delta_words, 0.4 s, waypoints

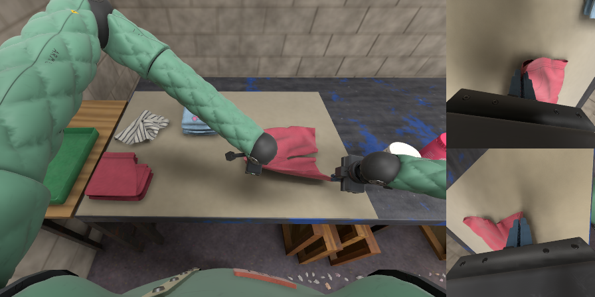R 403 623 352, -1 92 39, -18 38 -91, 3. L 104 616 412, 0 92 38, 18 -38 91, 3. Base. Head 0 52. Camera 1521, 0 79 62, 100 0 0

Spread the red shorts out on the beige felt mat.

R left 13 down 18 near 33 tipaway 1 cw 1 open 2 L left 13 down 23 near 28 tipaway 1 cw 1 open 2 B500500500
